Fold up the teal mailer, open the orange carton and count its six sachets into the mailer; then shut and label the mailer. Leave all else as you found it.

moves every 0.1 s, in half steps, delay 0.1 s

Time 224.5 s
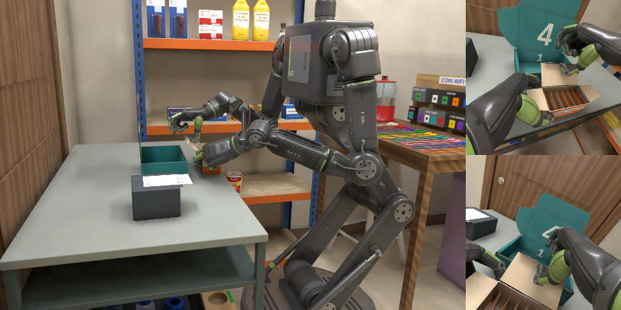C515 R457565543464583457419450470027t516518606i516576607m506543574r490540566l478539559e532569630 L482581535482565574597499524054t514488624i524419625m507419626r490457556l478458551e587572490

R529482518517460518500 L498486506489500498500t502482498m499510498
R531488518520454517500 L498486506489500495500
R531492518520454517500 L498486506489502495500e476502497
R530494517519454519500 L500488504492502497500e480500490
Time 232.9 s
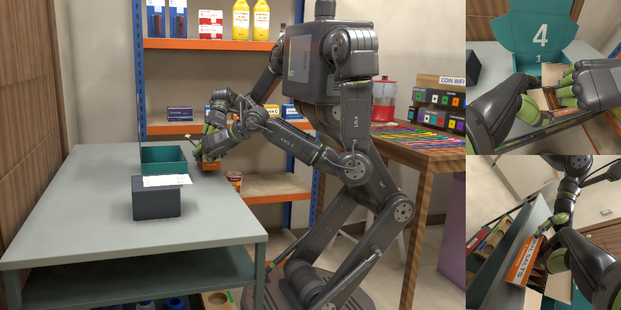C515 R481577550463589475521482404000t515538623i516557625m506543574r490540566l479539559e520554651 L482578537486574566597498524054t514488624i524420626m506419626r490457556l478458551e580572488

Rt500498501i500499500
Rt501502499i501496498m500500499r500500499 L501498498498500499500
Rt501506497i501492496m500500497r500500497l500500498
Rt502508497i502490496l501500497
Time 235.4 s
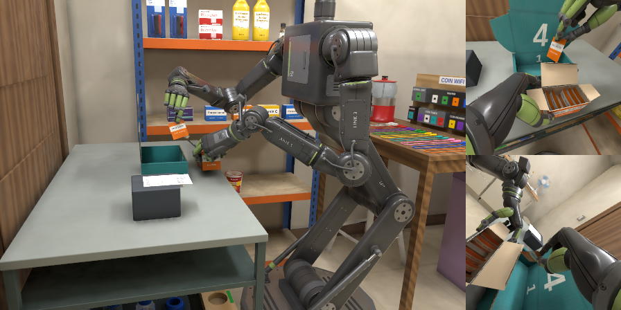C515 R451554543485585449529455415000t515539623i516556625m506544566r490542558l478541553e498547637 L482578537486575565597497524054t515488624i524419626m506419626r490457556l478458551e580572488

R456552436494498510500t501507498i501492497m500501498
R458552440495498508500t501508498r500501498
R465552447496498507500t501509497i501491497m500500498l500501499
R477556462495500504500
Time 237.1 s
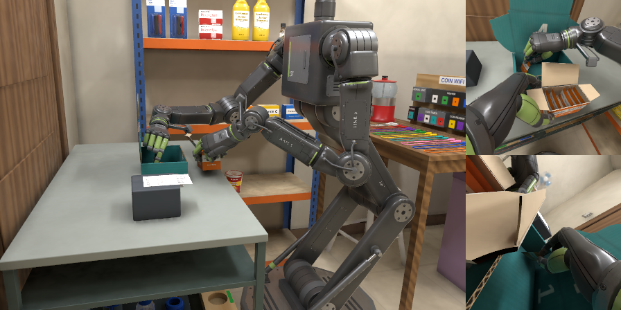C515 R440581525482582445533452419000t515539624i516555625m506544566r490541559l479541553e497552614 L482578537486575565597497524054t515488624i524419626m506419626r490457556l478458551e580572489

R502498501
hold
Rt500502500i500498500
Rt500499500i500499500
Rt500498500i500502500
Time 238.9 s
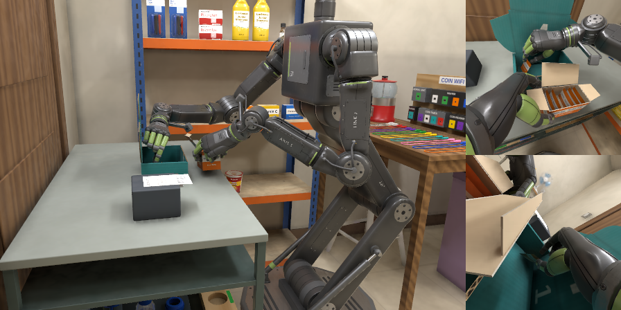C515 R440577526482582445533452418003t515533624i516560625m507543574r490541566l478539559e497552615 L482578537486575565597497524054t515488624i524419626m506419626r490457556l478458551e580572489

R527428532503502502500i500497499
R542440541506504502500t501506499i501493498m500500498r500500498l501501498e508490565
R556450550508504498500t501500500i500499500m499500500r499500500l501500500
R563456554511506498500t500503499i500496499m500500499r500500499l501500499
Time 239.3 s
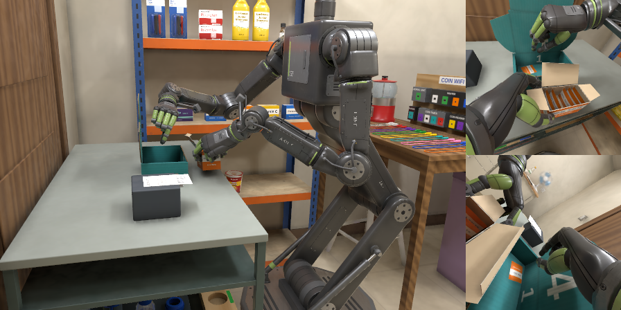C515 R447563534479583449531456416000t515537623i516554624m507543573r490540565l479539559e498550627 L482578537486574565597497524054t515488624i524419626m506419626r490457556l478458551e580572489

R565460554513506499500t499497501i499504501m500500501r500500501l500500501
R570470547513506501500t500502500i500499500r500500499
R576480537516508505500t501506498i501495498m500500497r500500498l500500498
R579494525518510509500t500500501i500502501m500500501r500500501l500500501
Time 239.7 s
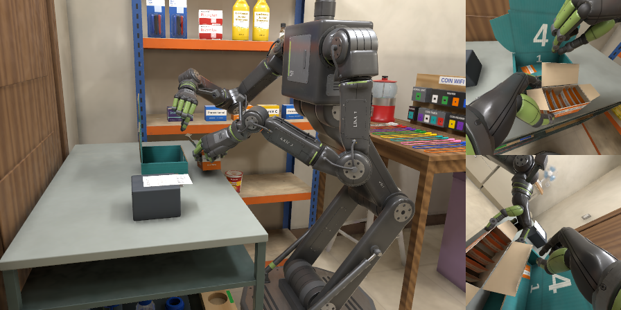C515 R462556546475588459527465410000t515537624i516555625m506543574r490540565l479539559e502547643 L482578537486575565597497524054t515488624i524419626m506419626r490457556l478458551e580572489

R581508514520510510500m500500501r500500501l500500501
R572522506517508511500
R556536498512506510500t500499500
R539550492507504507500
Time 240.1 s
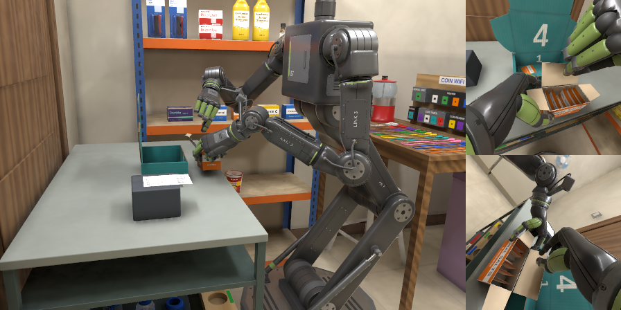C515 R478560549465590474522481404000t515537625i516557626m506543574r490540566l479539560e509548650 L482578537486575565597497524054t515488624i524419626m506419626r490457556l478458551e580572489

R524558489503502502500
R514548490
hold
R501504498
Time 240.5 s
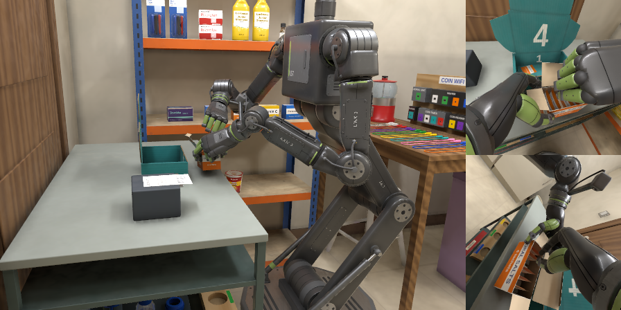C515 R482570547464590475521482404000t515536624i516557626m506543574r490540566l479539560e514552649 L482578537486575565597497524054t515488624i524419626m506419626r490457556l478458551e580572489

hold
hold
hold
R499506497
R499516497
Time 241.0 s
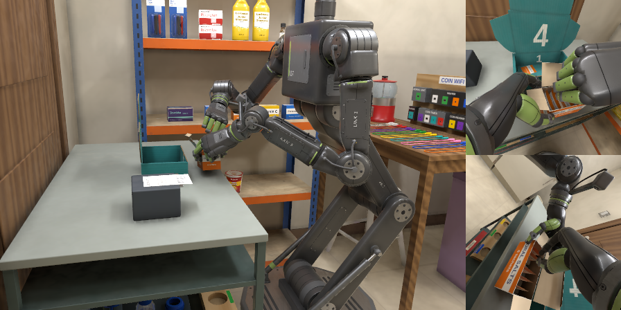C515 R481571547463590475521482404000t515536624i516557626m506543574r490540566l479539560e514552649 L482578537486575565597497524054t515488624i524419626m506419626r490457556l478458551e580572489

R499518497
R501514498
R502512497
R502512497
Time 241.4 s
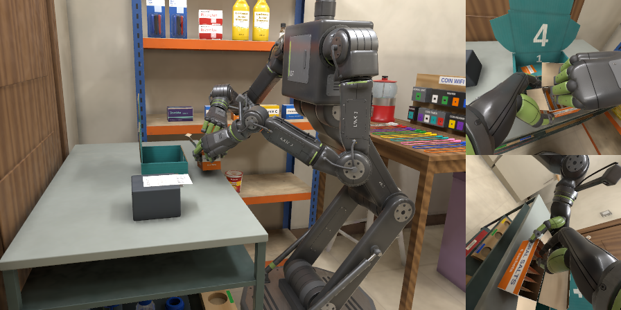C515 R481574547463590475521482404000t515536624i516557626m506543574r490540566l479539560e516553649 L482578537486575565597497524054t514488624i524419626m506419626r490457556l478458551e580572489

R501512498
R501508498
hold
hold
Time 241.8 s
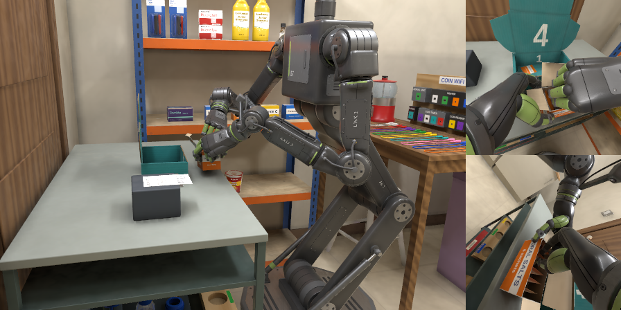C515 R481576546464590475521482404000t515537624i516558626m506543574r490540566l479539560e516554649 L482578537486575565597498524054t515488624i524419626m506419626r490457556l478458551e580572489

Ri499500499
hold
Rt500505500i500499500
Ri500501500
hold
Rt500501499i500498499
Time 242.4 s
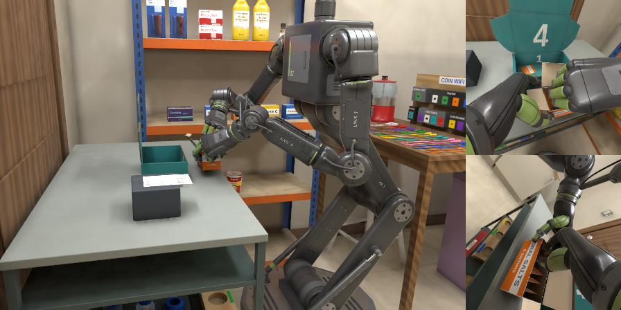C515 R481576546464590475521482404000t515540625i516559625m506543574r490540566l479539560e516554649 L482578537486575565597497524054t515488624i524419626m506419626r490457556l478458551e580572489

Rt500504498i501492498m500500499r500500499l500500499
Rt501508497i502488497m500500497r500500497l501500497
Rt501510496i502488496
Ri502490496m500500497r500500497l501501497
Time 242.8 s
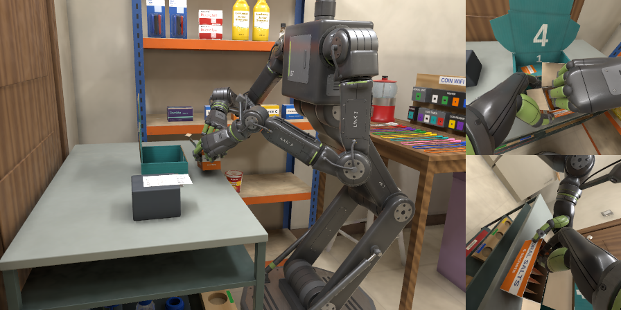C515 R481576546464590475521482404000t515540624i516556625m506543572r490540564l479539558e516554649 L482578537486575565597497524054t515488624i524419626m506419626r490457556l478458551e580572489

Rt501510496m500500497r500500497l501500497
Rm500500497l500500498
Rt501510497m500500497r500500497l500500498
R500496500
R501476503i501490497m500500497r500501497l500501498
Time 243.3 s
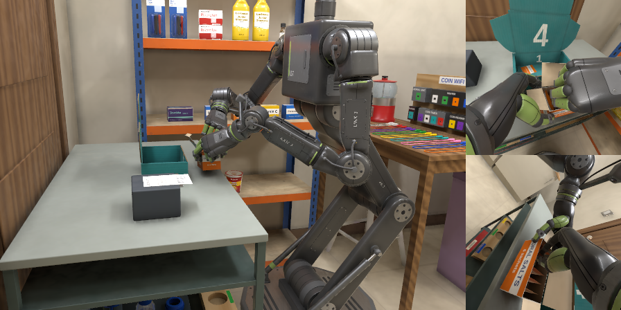C515 R481576546464590475521482404000t515541624i517556625m507544568r490540560l479540554e516554649 L482578537486575565597497524054t515488624i524419626m506419626r490457556l478458551e580572489

R499452509
R497434512498500499500m500500497l500501498
R495426516497498498500m500500497r499501498e476478508
R490420520492494495500
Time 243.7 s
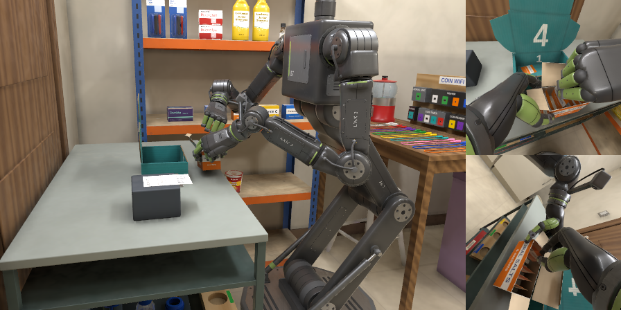C515 R481565548464590474521481404000t515541624i516556625m507544565r490541557l478541552e512549651 L482578537486575565597497524054t515488624i524419626m506419626r490457556l478458551e580572489

R483422520487492491500
R470432517481490488500m500501499r500502499l500501499
R456444510479490484500
R438464496483490482500
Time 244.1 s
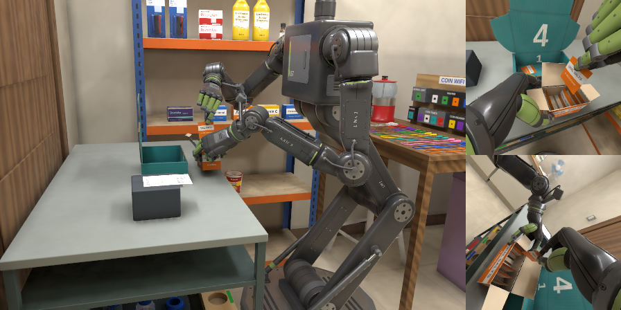C515 R476550552473588462526469409000t515541624i516556625m507544563r490543556l478542551e507543654 L482578537486575565597498524054t515488624i524419626m506419626r490457556l478458551e580572489

R428488480487492482500
R428512464490494486500
R438532453492494490500
R452548445493496496500
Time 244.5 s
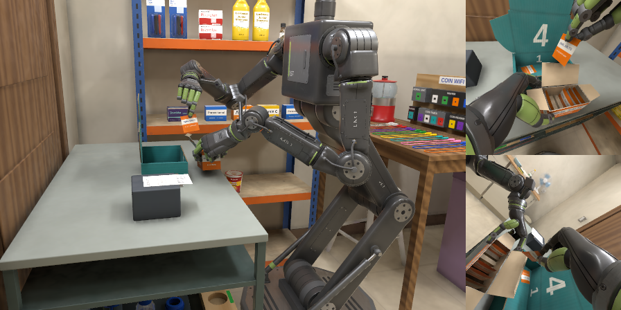C515 R460549546486587452526457414000t515541624i516556625m507545563r490543556l478542551e500545642 L482578537486575565597497524054t515488624i524419626m506419626r490457556l478458551e580572489

R462562440494498498500
R473570442496498500500
R480572447496498500500
R488570459
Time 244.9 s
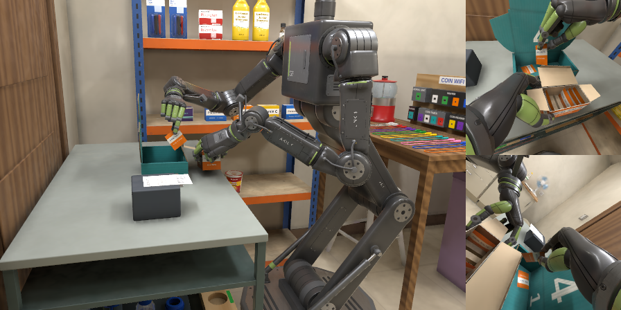C515 R453561535489585448527452416000t513541624i516556625m507545563r490543556l478542551e498549631 L482578537486574565597497524054t515488624i523420626m506419625r490457556l478458551e580572489

R495566475498500499500
R500564486499500497500
R502556489500500496500
R503534495t504509497
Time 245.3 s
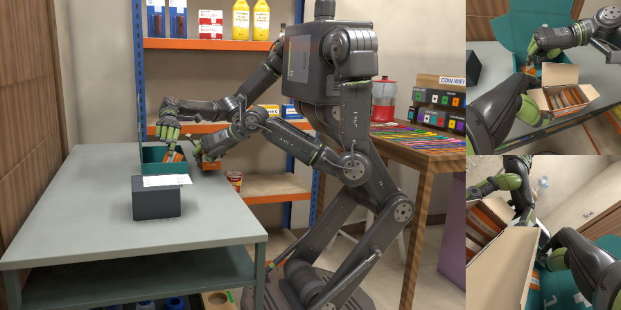C515 R450578528492584447527450418000t514541624i516556625m507545563r490543556l478542551e500553621 L482578537486575565597497524054t515488624i523420626m506419625r490457556l478458551e580572489

hold
hold
R502498501
Rt502507497i501493497
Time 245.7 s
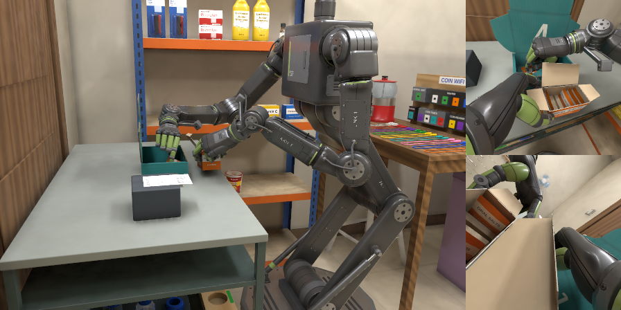C515 R451581528493584447527450417000t515541624i516556625m507545563r490543556l478542551e501554621 L482578537486575565597497524054t515488624i523420626m506419625r490457556l478458551e580572489

Rt500503499i500497499
Rt500499500i500501500
Rt500497500i500503500
Rt500495500i499505500
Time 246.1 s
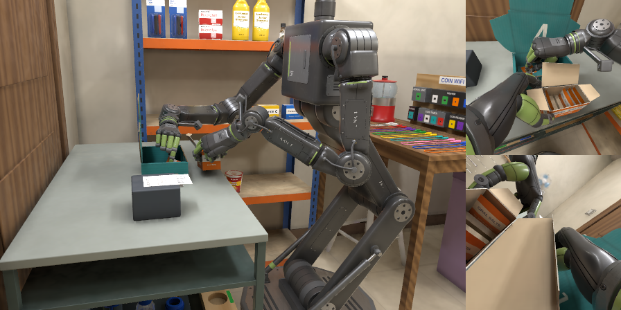C515 R451581528493584447527450417000t515539624i516557625m507545563r490543556l478542551e501554621 L482578537486575565597497524054t515488624i523420626m506419625r490457556l478458551e580572489

Rt500492500i499506500m500499505r500498504l500498504
Rt500494500i499503500m500499504l500499503
Ri500501500m500499508r500498507l501498506
Rr500500504l501500503
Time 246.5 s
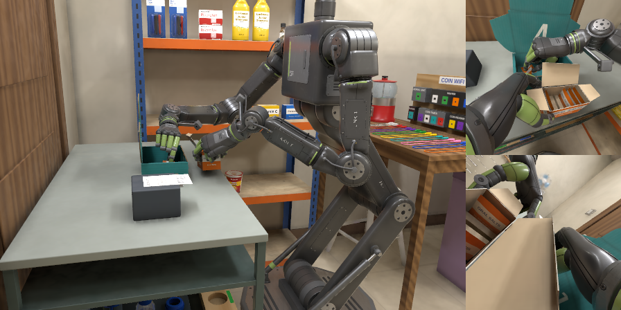C515 R451581528493584447527450417006t515532624i515563625m507544567r490541559l478541554e501554621 L482578537486575565597497524054t515488624i523420626m506419625r490457556l478458551e580572489

Rm499501504r500500502l500500503
Rm499500502r500500502l500500502
Rm500500502
Rm500500502r500500502
R502492501t500503500i500496500m500500502r500499502l501499502
